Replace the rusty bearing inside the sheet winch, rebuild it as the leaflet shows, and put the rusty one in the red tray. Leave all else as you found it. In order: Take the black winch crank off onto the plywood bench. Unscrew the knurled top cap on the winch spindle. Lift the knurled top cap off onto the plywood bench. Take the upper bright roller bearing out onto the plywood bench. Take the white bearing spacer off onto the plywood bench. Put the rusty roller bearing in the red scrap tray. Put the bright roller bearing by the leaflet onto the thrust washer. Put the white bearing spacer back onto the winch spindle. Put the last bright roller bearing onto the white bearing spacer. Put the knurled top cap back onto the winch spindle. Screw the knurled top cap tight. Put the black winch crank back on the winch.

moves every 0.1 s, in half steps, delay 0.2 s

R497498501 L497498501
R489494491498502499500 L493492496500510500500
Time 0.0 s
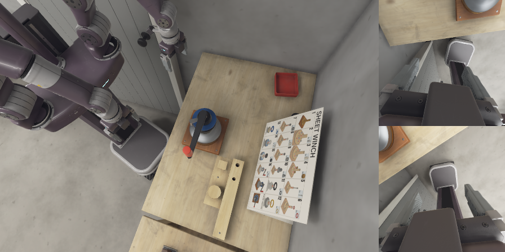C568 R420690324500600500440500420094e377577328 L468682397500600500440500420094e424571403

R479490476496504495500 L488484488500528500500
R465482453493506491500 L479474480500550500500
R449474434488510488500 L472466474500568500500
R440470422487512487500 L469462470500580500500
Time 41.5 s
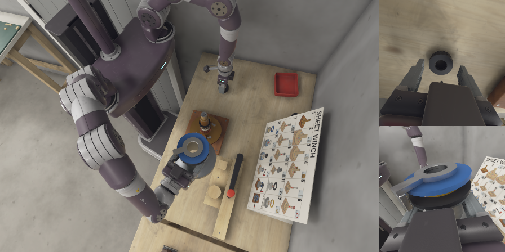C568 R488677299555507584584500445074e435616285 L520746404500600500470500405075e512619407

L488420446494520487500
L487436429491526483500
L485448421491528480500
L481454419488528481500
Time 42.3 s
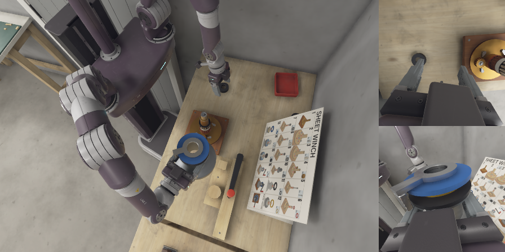C568 R489677299555507583584500445074e435616285 L516717380520597487444500417075e489593398

L458476442479526480500
L455480447478526482500
L452484452478524482500
L447488456477524484500
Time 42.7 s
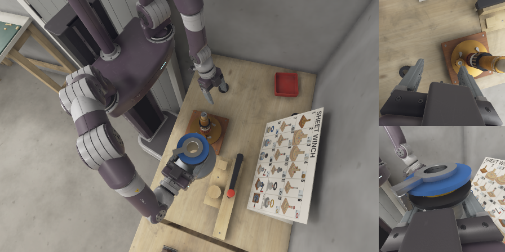C568 R488677299555507583584500445074e435616285 L509710366530591471430500429075e480591395

L445490460475524483500
L444490462474524485500
L450490467477522488500
L458492473480520490500
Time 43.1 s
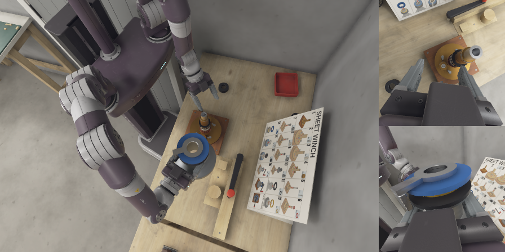C568 R488677299555507583584500445074e435616285 L499708356535581452419501442075e473593391

L474494485
hold
L496498502498502499500
hold
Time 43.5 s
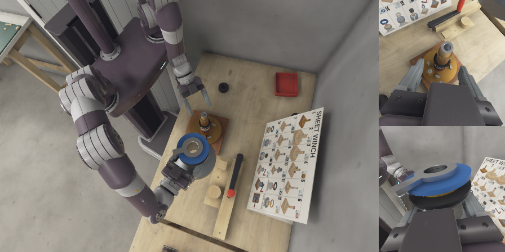C568 R488677299555507583584500445074e435616285 L491706349534571438412500452075e469596389

hold
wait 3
R499492506
hold
hold
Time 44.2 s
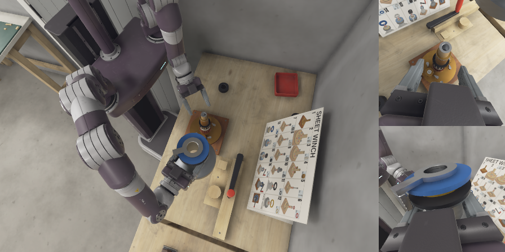C568 R488677299555507583584500445074e435616285 L490706349533571438412500453075e469596388

hold
L502512497
L507526488
R498492503 L512542479
L515552472
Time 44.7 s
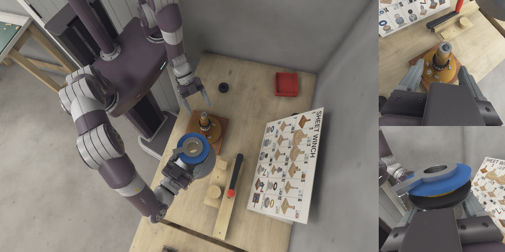C568 R488677299555507583584500445074e435616285 L490707349533571438412500453075e469598388

L515552472
L512544477
L510536483
L508528486
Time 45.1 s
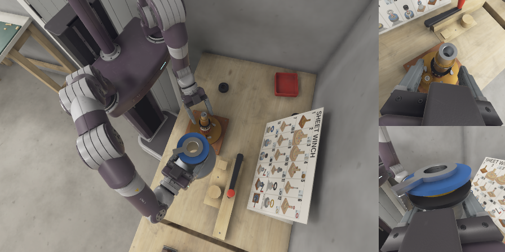C568 R488677299555507583584500445074e435616285 L494718342533571438412500453075e473608381

L504514493
hold
hold
hold
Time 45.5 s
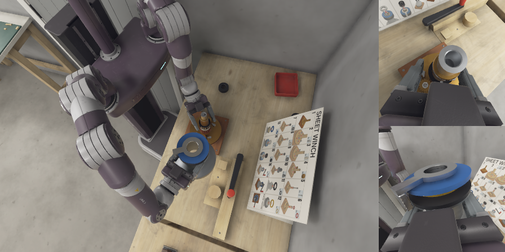C568 R488677299555507583584500445074e435615285 L496724339533571438412500453075e475615377

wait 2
L499498502500500500460
L499498502500500500460
L498498503500500500460
L500498504500500500490
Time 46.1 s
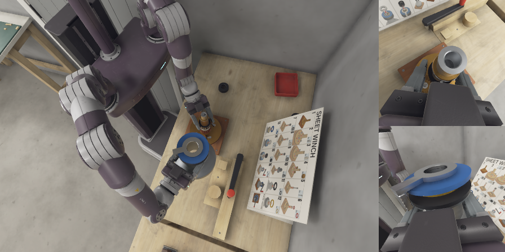C568 R488677299555507583584500445074e435616285 L496724338533571438412500453051e475614377

L500486504500500500490
L498468503500500500490
L498442503
L498414503
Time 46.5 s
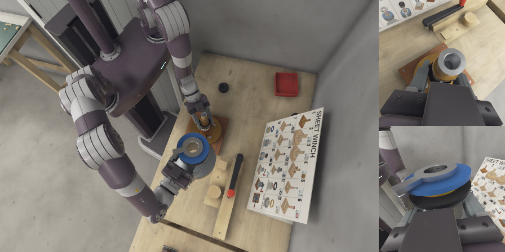C568 R488677299555507583584500445074e435616285 L496723339533571438412500453051e475614378

L500400504
L501400503
L510416506
L527442509500496496500
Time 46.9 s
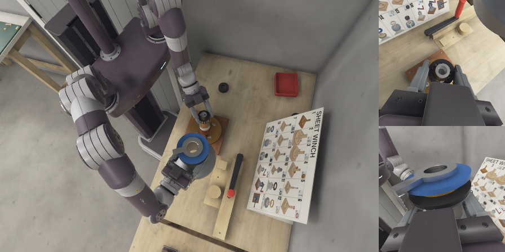C568 R488677299555507583584500445074e435616285 L496705339533571438412500453051e471598385

L552472518501490494500
L578496526504486493500
L587524529504482493500
L583552529502478497500
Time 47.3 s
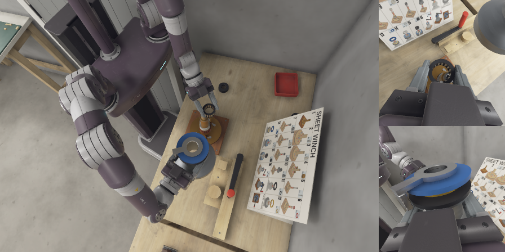C568 R488677299555507583584500445074e435616285 L504695341537571440414503450051e469588394

L576570529498476499500
L571576529497476501500
L569576530497476501500
L569576530497478501500
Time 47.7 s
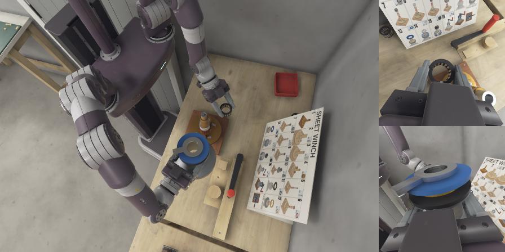C568 R488677299555507583584500445074e435616285 L521707346547571447422504437051e481597391

L570578528497478501500
L570578528496478502500
L563582526496480502500
L549588523497484501500
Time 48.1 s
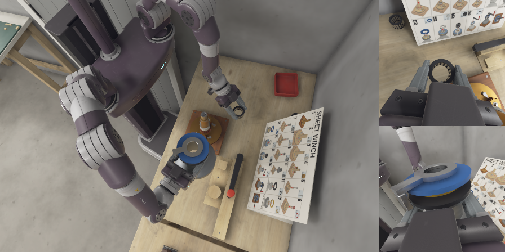C568 R488677299555507583584500445074e435615285 L537724351553571454433502426051e493614388

L530588516497490501500
L512582512
L500568507500498500500
L495548504
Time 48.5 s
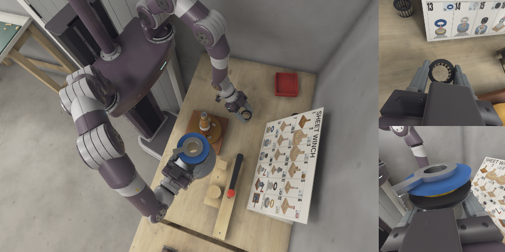C568 R488677299555507583584500445074e435615285 L547743354557571457440499420051e502632388

L496526502
hold
L497500505
hold
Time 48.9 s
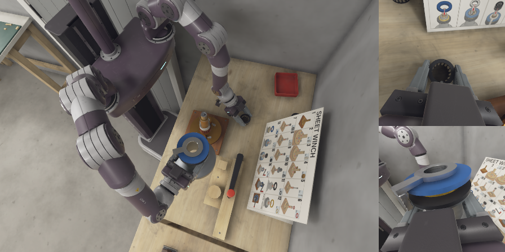C568 R488677299555507583584500445074e435615285 L546752355557571458441500419051e503643387

L498498503
L499498502500500500521
hold
hold
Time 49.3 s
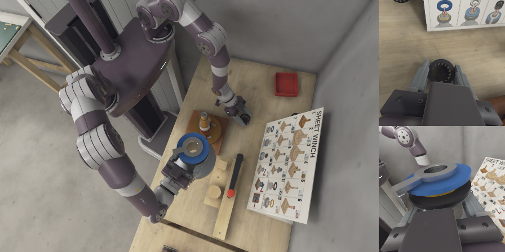C568 R488677299555507583584500445074e435615285 L546752355557571458441500419053e503643387

hold
L493488508
L487468513
L473444519500502500500
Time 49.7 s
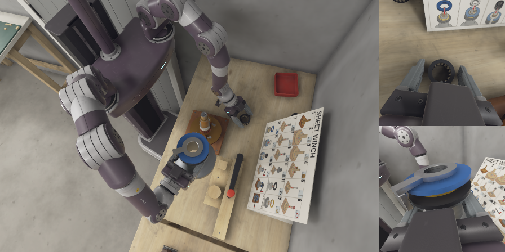C568 R488677299555507583584500445074e435615285 L546752355557571458441500419072e503643387

L454426522500504500500
L433420523502508501503
L416428520503512502500
L405436515504514505504
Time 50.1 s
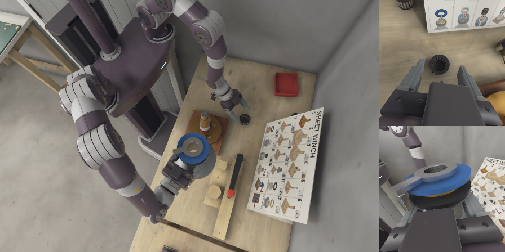C568 R488677299555507583584500445074e435616285 L537738359555571457438500421072e499628388

L401440513504516505500
L397446508504520505506
L393454499504526505500
L391468488503530507500
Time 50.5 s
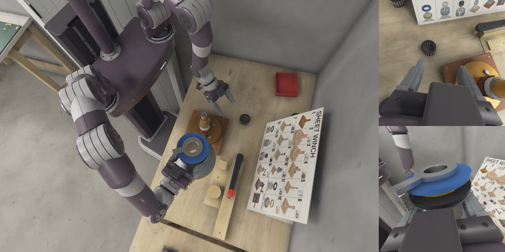C568 R488677299555507583584500445074e435616285 L519727361549574454431501427075e491616388

L393482476505534508500
L413496462502532504500
L445508451497524501500
L478518447494516499500
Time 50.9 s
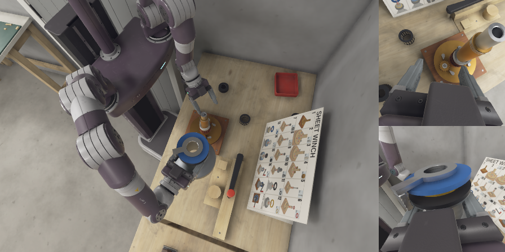C568 R488677299555507583584500445074e435616285 L497721357536578448417501444078e479608385

L503524444490510497500
L516524446489506496500
L516520454489504496500
L510514468490502497500
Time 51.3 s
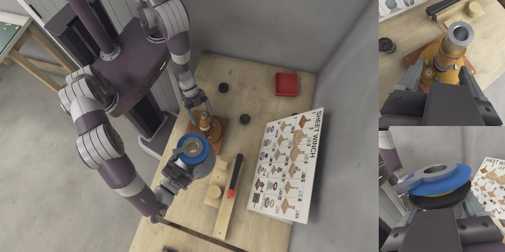C568 R488677299555507583584500445074e435616285 L494725345532574441412500452078e475612379

L503506488
hold
L499496502
hold
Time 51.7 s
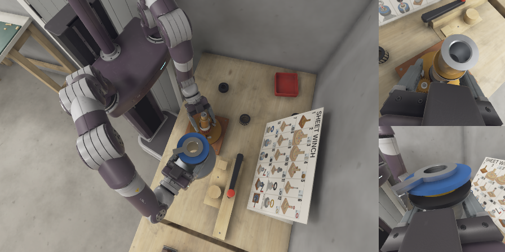C568 R488677299555507583584500445074e435615285 L496728339533571437412500453078e476618376

L499498502500500500460
L500498504500500500460
L500498504500500500460
L498498503498500499460
